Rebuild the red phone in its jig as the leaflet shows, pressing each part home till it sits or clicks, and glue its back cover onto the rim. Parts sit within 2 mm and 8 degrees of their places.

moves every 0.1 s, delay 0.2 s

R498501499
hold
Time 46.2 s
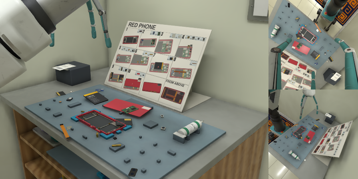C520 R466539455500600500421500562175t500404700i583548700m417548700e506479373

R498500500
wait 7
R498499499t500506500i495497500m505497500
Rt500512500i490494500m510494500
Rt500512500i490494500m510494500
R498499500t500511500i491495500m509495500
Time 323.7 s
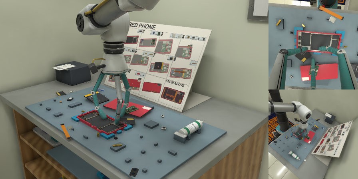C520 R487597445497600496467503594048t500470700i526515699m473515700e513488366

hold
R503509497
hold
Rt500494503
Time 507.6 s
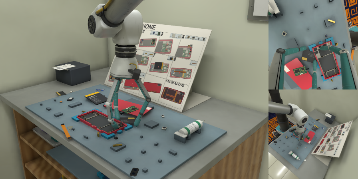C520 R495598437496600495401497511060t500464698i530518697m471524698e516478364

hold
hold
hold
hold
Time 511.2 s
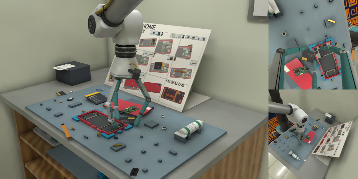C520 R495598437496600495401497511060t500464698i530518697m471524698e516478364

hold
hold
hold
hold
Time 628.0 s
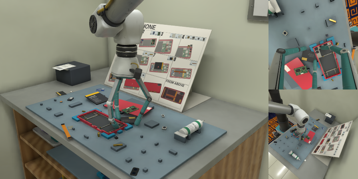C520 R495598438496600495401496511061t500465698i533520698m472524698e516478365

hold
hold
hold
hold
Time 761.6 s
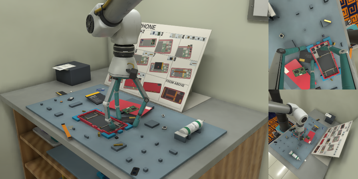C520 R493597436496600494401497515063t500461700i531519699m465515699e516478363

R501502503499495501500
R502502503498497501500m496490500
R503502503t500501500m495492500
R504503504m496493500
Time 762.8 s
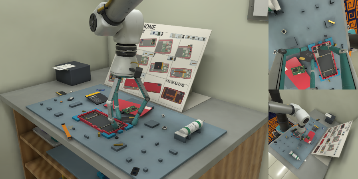C520 R494597438494600493400495506056t500467699i532518699m469515698e516478365

Rt500492501i500501501
Rt500491501m491501502
Rt500490501i500501502m491502502
Rm491503502
Rt500491501m490503502
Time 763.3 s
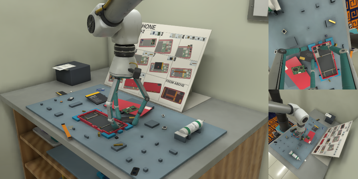C520 R494597438496600494400496506057t500466699i532518699m469515699e516478364

Rm490503502
Rt500493501
Rm489504501
Rm489504501
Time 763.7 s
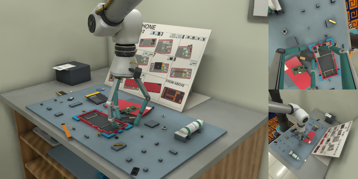C520 R494597438496600494400496506062t500462699i533519699m469517699e516478365

hold
R500507501501500499500m489504502
R500507501503500497500
R500507500504500496500t500494501i499499501
R499506500504500495500t500499501i497498501m496501501
R499507500504500496500t500513498i487492498m512492498
Rt500529493i468481491m533481490
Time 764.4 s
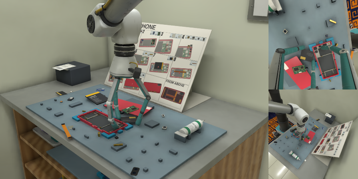C520 R494597438497600496400498506068t500457700i534520699m466519700e516478364

Rt500540487i452472482m548472480
Rt500525492i470482489m527482488
Rt500517497i491495500m521483494
Rt500507501i501501504m511490499
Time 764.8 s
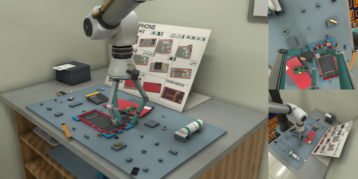C520 R494598438500600498400500506021t500477696i506503691m484514696e516479363

Rt500498503i511506507m500496502
R500503503t500494502i517510506m494499502
Ri515509505
R500504503500499499500t500490501i521512505m487502502
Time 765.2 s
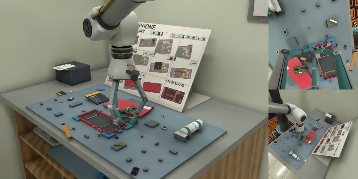C520 R495598438500600499400500507024t500477698i508504694m483514698e516479362

hold
hold
Rt500497500m491500501
hold
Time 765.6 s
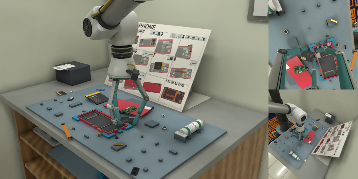C520 R495598438501600499400501506041t500467700i517509695m478518699e516479362

hold
Ri513508504
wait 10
R498504500501500498500
R498504500502500497500e500500501
R498504500503499496500
R498504500504499496500
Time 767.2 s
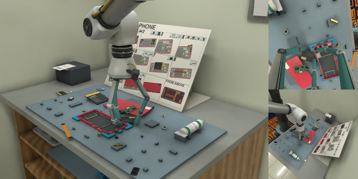C520 R495598438501600499400501506046t500464700i518510695m476519699e516479362

hold
hold
hold
hold
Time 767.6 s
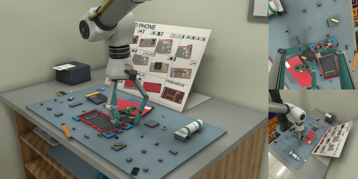C520 R495597438504600502400504506049t500464700i518510695m472520699e516479361

hold
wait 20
R498506500499500501500
R498506500498500502500
R499506500
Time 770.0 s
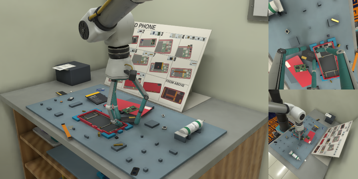C520 R495597438505600502400505506049t500464700i519511695m471521700e516479361

R500506501499499502500
hold
R500505501
R500505502
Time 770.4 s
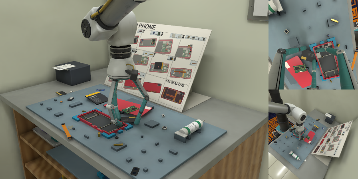C520 R495598438502600500400502506049t500464700i519510695m471521699e516478362

R501505502
R501505503
R501505503
hold
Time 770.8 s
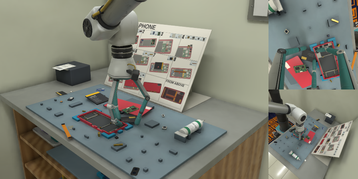C520 R495598438501600500400501506050t500464700i519511695m471521699e516478362

hold
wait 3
R500505502502499497500
R499504502503499495500
R499503502504499493500
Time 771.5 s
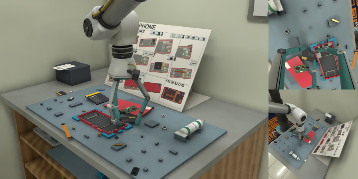C520 R495598438501600500400501506050t500464700i519512695m472522699e516478362

R498503502505499493500
hold
R499504501
hold
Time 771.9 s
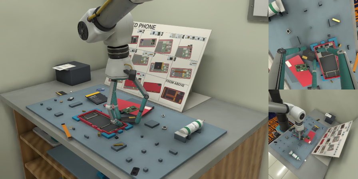C520 R495597439507600504400507506052t500464700i520513696m471522699e516479361

hold
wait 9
R501505502501500501500
R501505502500500503500
R502506502500500505500
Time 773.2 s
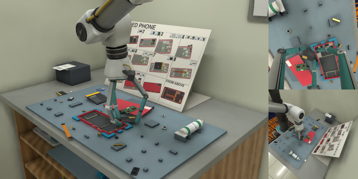C520 R495597439508600505400508506052t500463700i520512695m471522699e516479360

R502506501500499505500
R502507501500499506500t500512500i499499503m509489500
R501507501500499506500
hold
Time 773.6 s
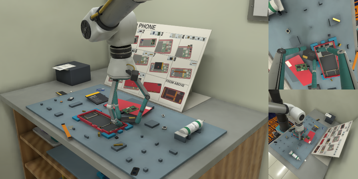C520 R496597439503600504400502506052t500464699i521513696m471522700e517479359

R500508501
hold
hold
hold
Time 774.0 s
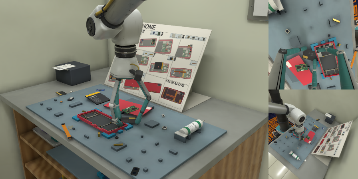C520 R496597439498600504400498506050t500466700i520514698m473523701e517478359

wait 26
R497508500
R496507500501500499500
R495507499501500498500
R494506498500499497500
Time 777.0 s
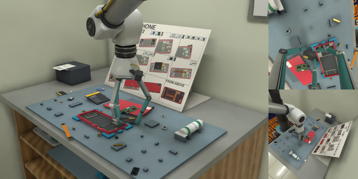C520 R496597439499600504400498506049t500466700i519513698m473523701e517478359

R494506498500499497500
R494505497
R494505497499500499500
R494504497
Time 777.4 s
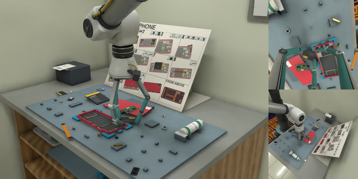C520 R496597439502600504400501506048t500465701i519511697m473521701e517478359

R494503497498500500500
R494502496498500501500
R494501496497500501500
hold
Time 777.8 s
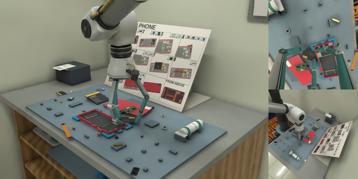C520 R495597439503600504400502506048t500464701i518510698m473520701e517478359

R497501498498500501500t500492499i513508501m493502499
hold
hold
Rt500499500i503502501m498501500
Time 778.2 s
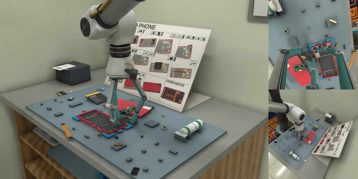C520 R494597437501600501400501506041t500472699i522512699m477514700e517478360

Rt500499500i504503501m498501500
Ri505503501m498501500
hold
Ri504502501
R498499500i504502501
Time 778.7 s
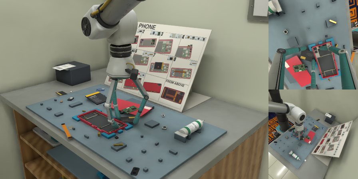C520 R494597437501600501400501506059t500464699i531518699m469518699e517478360

R498496500
R498493500
R499490500i499500500
R499491499i498499499
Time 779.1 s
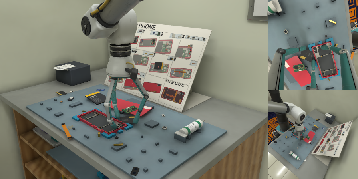C520 R494596437501600501400501506063t500463699i535520700m468519699e517478360

Ri497499499
hold
hold
Ri500499500
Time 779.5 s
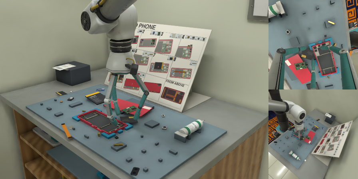C520 R494593437501600501400501506062t500463699i533519699m468519699e517476359

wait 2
R498502500499500500500
R498503500498500501500
R498505500497500502500
R498505500496500503500e500497512
R498505499496500503500
R498504499496500503500
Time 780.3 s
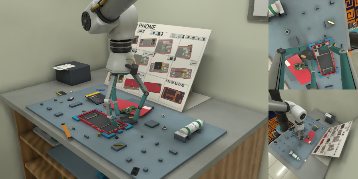C520 R494594437500600499400500506061t500463699i533518699m468519699e517477360

R498505499
R498506499498500501500
R499506499
R499506500499500500500
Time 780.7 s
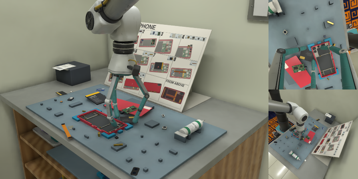C520 R494595437496600495400497506061t500463699i533518699m468519699e517476363

R499505500499500501500
R499505500498500501500
R499504501
R500504502
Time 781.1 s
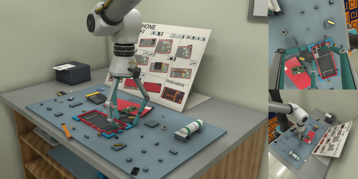C520 R494597437496600494400496506061t500463699i533518699m468519699e517477364

R501504502t500499501
R502504503m498500501
R502504503
R502505504t500497501m497499501
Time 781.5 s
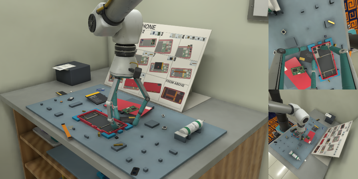C520 R494597437495600493400495506060t500464699i533518699m470519699e516477366

R502505503t500496501m496498501
Rt500495501m494497501
hold
Rt500494501m493496501
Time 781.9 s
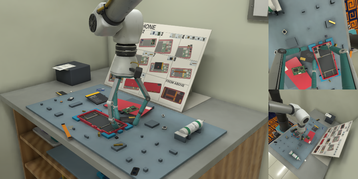C520 R494597438495600492400496506059t500466699i533518699m471521699e516477366

Rt500494501m492496501
Rt500493501m491496501
Rt500493501m491496502
Rt500492501m491496502
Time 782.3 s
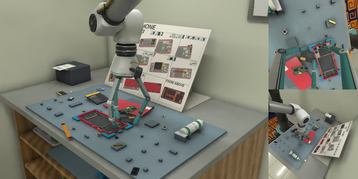C520 R494597438495600492400496506059t500465699i533518699m471520699e516477366

Rm490496502
hold
Rt500492502m489497502
Rm488497502
hold
Rm488497501
Rt500491501m487497501
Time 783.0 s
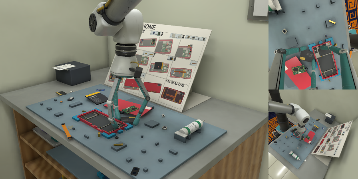C520 R494597438495600493400495506060t500464700i533518699m469518699e516477366

hold
Rm487498501
Rt500491501
hold
Rt500490501m487499501
hold
Rm487500502
hold
hold
Rt500490501
Rm487501502
hold
hold
hold
Rm486502502
hold
hold
hold
Rm486503502
hold
Rt500490502
hold
hold
Rm486503502
hold
hold
Rt500489501m487503502
hold
Rm487504502
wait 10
Rm487504502
hold
hold
hold
Rt500490500
hold
hold
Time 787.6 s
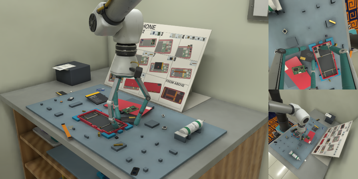C520 R494597438495600493400495506062t500462700i533518699m467518700e516477366

Rt500504500i494497500m502497500
Rt500516497i482490496m517489496
Rt500527494i471484491m530481491
Rt500525494m528481491
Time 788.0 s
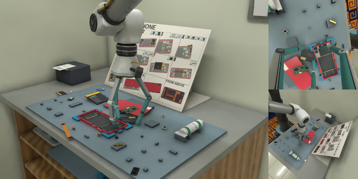C520 R495597438495600493400495506061t500460699i529517699m469520699e516477366

R498503500500500500500t500513498i497498499m507488497
Rt500504502i507504505m503492501
Rt500495503i516509507m494498503
Rt500488503i520512505m486502503
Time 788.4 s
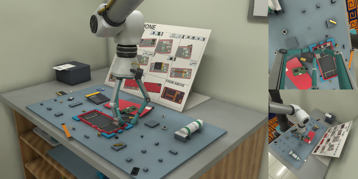C520 R495598438495600493400495506026t500475696i509505693m483516696e516477366

hold
hold
hold
hold
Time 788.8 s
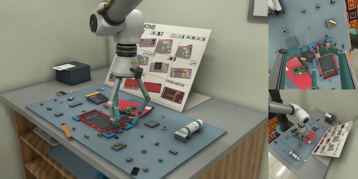C520 R495598438495600493400495506047t500470698i527516698m477518699e516477366

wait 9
R499504500
R498503499501500500500t500492501i504501501m491501501
R497502498t500491501i505502501m490502501
R496502497502500501500i505503501
Rt500492501i505503501m492502501
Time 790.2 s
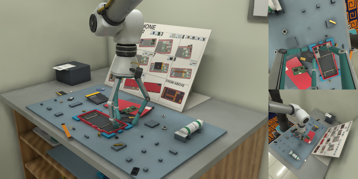C520 R494597438495600493400495506050t500469698i529517699m475517699e516477366

R497502497t500493501i504503501m493502501
Rt500493501
Rt500493501m494504501
Rm494505501
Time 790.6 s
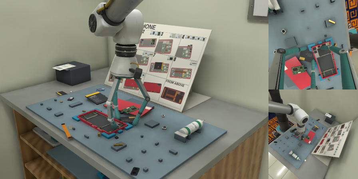C520 R494597438494600495400494506061t500464699i534519699m468517699e517477364

Rt500494501i501501500
Rt500494501m493506501
R499503499t500493501i500500499
R499503499499499500500i499499500m493507501
R498503500499497500500
R497504501499496500500i499499500m493507501
R496504501500495500500m493508501
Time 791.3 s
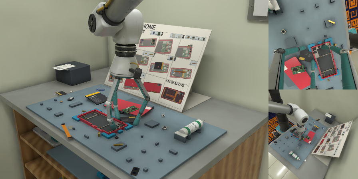C520 R494597437494600495400495506065t500461699i535521699m467517699e517477364

R495504502500494500500m493509501
R494504502500493500500t500495501m493510501
Rt500496501
Rm492511501
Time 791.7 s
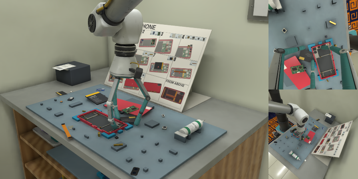C520 R494597437495600495400495501066t500459700i534520699m466516699e517477364

R495505502499497501500t500498501m492512502
Rt500499500m492513501
Rm491514502
Rt500500501
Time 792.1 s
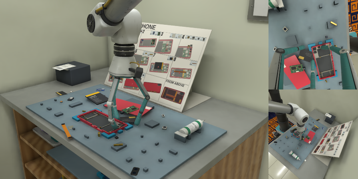C520 R493597437496600494400495498066t500458700i534520699m467516699e517477365

Rt500501500m490514502
Rm490515502
Rt500501500
Rm489515502
Rt500502500
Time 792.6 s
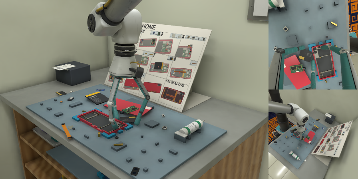C520 R494597437495600494400495497066t500458700i534520699m468518699e516477365

Rm488515502
hold
Rt500502500m487516502
Rt500503500
hold
Rm486516502
Rt500503500
Rm485516502
R494504501500501500500t500504500m485517503
R495503500500503500500
R496502499499506500500m484517502
R497502498499506500500m483516502
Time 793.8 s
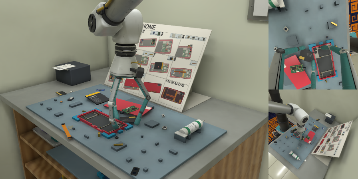C520 R494597437495600494400495498065t500460700i534520699m468519699e516477365

R497500499t500500499
R496497499t500498500m483514501
R496495500m483512500
R495493501500500500500t500498500m484511500
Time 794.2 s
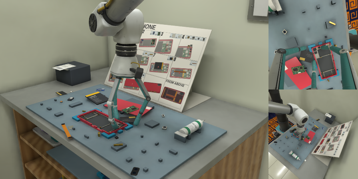C520 R494597437495600495400495505065t500463699i534520699m467523701e517477363

R496490502501500499500t500499500m486509500
R496487501502500498500m490506500
R498482499503500496500m509491499
R497479498504500496500m514488499e503488490
